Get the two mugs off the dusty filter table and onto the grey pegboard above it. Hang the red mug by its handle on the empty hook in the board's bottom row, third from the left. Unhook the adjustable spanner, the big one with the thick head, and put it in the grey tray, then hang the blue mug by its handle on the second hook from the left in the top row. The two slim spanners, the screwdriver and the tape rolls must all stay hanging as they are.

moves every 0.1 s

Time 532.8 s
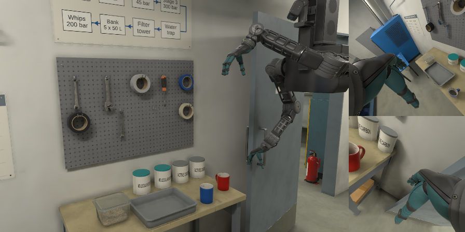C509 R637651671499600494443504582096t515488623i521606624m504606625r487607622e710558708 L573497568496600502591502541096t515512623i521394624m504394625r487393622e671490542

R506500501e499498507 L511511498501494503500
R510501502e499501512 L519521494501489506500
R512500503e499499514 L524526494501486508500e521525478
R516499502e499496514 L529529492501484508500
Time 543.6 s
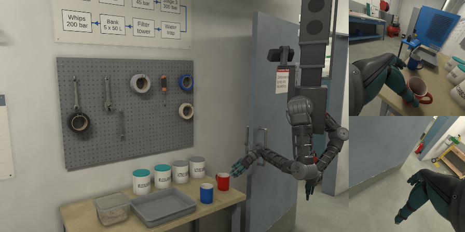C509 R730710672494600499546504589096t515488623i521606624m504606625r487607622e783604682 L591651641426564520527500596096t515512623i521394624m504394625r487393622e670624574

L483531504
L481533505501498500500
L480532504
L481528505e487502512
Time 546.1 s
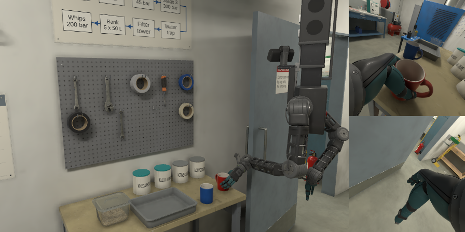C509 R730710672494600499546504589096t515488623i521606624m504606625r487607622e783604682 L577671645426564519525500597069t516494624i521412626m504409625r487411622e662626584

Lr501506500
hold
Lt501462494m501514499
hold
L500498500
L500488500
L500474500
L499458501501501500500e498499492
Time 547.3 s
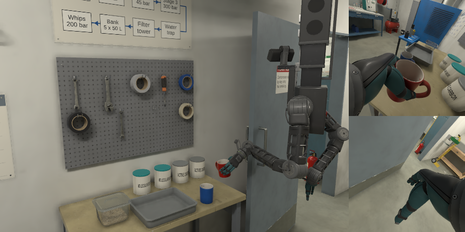C509 R730710672494600499546504589096t515488623i521606624m504606625r487607622e783604682 L576645646429565527529493595066t514494624i520414625m504412625r487411622e660625580

L491449509512512495500t502463494m500510498e491499495
L489457510514513494500t502465494i500517499e491499496
L489462510514513494500e490498498
L489465510514513494500t502466495i501516499m500509499r500506500e489498500
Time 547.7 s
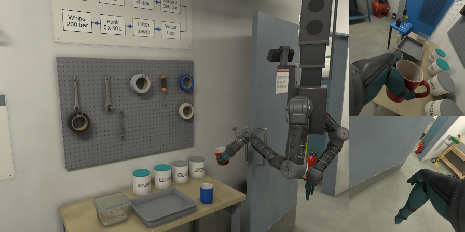C509 R730710672494600499546504589096t515488623i521606624m504606625r487607622e783604682 L573627651441564549543474586066t514494624i520414625m504413625r488411622e657625579

L489466510514513494500t502467495e488499502
L489466511515513494500t502468496i500515500e487499504
L489465511515513494500m500508499
L489466511514513494500t502469496
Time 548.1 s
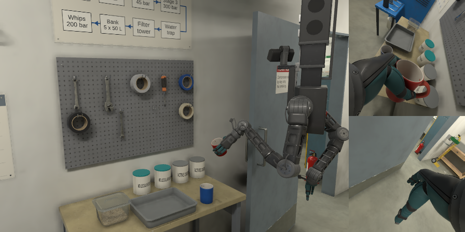C509 R730710672494600499546504589096t515488623i521606624m504606625r487607622e783604682 L570615656455557568553456572066t514494624i521414625m504412625r487410622e651624581

L489466511514513494500
L489467511514514494500t503467495i500517499m500509499
L489467511514514494500e478496513
L489468511514513494500e474493509
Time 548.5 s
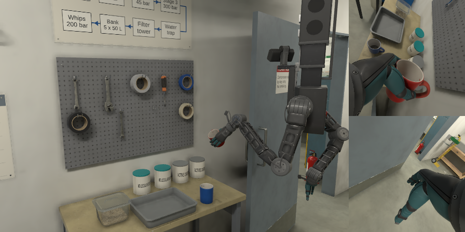C509 R730710672494600499546504589096t515488623i521606624m504606625r487607622e783604682 L566600662476544587561437548066t515494624i521414625m504412625r487410622e644623587

L489467511514513494500e469490501
L489467511514513494500e470489504
L488467512514513494500t502468496i500515500e474489511
L489468513515513494500e477490519
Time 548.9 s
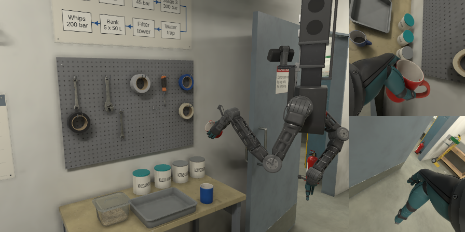C509 R730710671494600499546504589096t515488623i521606624m504606625r487607622e783604682 L562586667496527596561425524066t515494624i521414625m504412625r487410622e632619590

L489468513515513494500e477489518
L489468512514513494500e473486509
L488467513514513494500e473483506
L489468513514513494500
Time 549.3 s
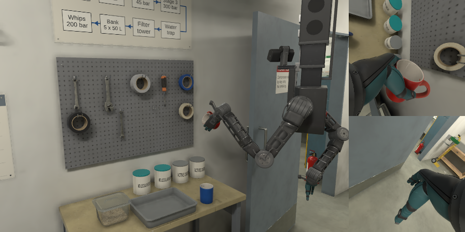C509 R730710672494600499546504589096t515488623i521606624m504606625r487607622e783604682 L558573672515507599556417497066t515494624i521413625m504412625r487410622e622613595

L490470513513513494500t503467495i500517499
L492475511511511495500
L493480508509508496500
L496487505506505497500e492493505
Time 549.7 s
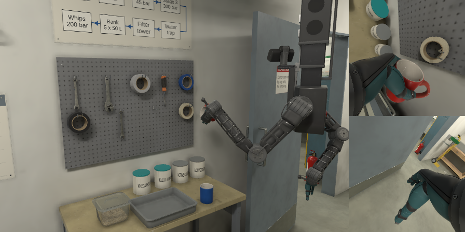C509 R730710672494600499546504589096t515488623i521606624m504606625r487607622e783604682 L555562676530490595548416476066t515494624i521414625m504412625r487411622e615608601

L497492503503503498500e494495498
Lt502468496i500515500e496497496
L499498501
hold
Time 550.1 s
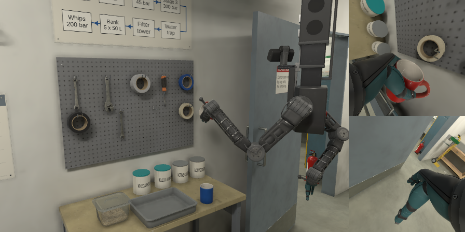C509 R730710672494600499546504589096t515488623i521606624m504606625r487607622e783604682 L555560677533487594546416472066t515494624i521413625m504412625r487411622e614606601

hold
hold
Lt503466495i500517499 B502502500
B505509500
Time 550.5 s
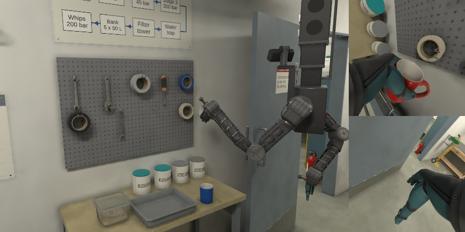C509 R730710672494600499546504589096t515488623i521606624m504606625r487607622e782604682 L554560677532487594546416472066t515494624i521414625m504412625r487411622e613606601

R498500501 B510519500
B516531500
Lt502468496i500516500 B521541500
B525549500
